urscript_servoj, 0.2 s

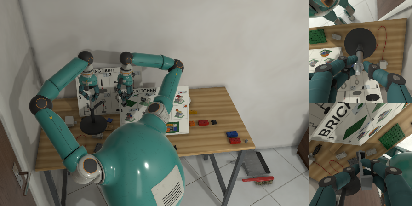R joints 94 96 -36 126 130 -100 -125, 324 -245 285, -7 19 -98, -99 -17 3, 0, tips 0 -7 145, 12 8 146, -12 8 146. L joints 144 35 -72 84 124 -103 -52, 374 -59 373, -1 2 -100, 75 66 1, 5, tips 0 11 145, 12 -13 145, -12 -9 146. Torso joints 422. Base. Camera -630 656 1416, 47 -58 -67, -76 -65 3
servoj([1.6471, 1.6735, -0.6280, 2.2063, 2.2639, -1.7387, -2.1780]) # right
rq_move(255) # right
set_thumb([0.000, -0.007, 0.145]) # right
set_index([0.012, 0.008, 0.146]) # right
set_middle([-0.012, 0.008, 0.146]) # right
servoj([2.5152, 0.6054, -1.2548, 1.4587, 2.1698, -1.8051, -0.9113]) # left
rq_move(244) # left
set_thumb([0.000, 0.011, 0.145]) # left
set_index([0.012, -0.013, 0.145]) # left
set_middle([-0.012, -0.009, 0.146]) # left
set_torso([0.422])
set_base([0.000, 0.000, 0.0000])

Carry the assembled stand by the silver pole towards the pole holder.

servoj([1.6483, 1.6718, -0.6282, 2.2074, 2.2638, -1.7389, -2.1752]) # right
set_thumb([0.000, 0.019, 0.128]) # right
set_index([0.012, -0.014, 0.134]) # right
set_middle([-0.012, -0.016, 0.132]) # right
servoj([2.5173, 0.6061, -1.2533, 1.4550, 2.1727, -1.8096, -0.9127]) # left
rq_move(255) # left
set_thumb([0.000, -0.018, 0.127]) # left
set_index([0.012, 0.017, 0.127]) # left
set_middle([-0.012, 0.009, 0.138]) # left
set_base([0.003, 0.002, 0.0082])
